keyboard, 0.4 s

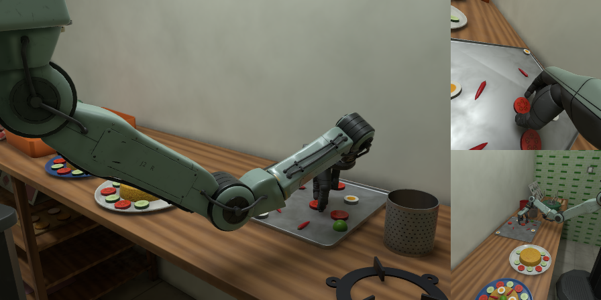R 232 522 1081, -14 99 0, 3 0 100, 29, tips 19 23 148, 19 89 150, 8 52 89, -13 48 79. Base. Camera 547, -1 33 95, 100 4 0

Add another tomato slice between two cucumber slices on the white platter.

> f1 x6 thumb 0 3 0 index 0 -5 0
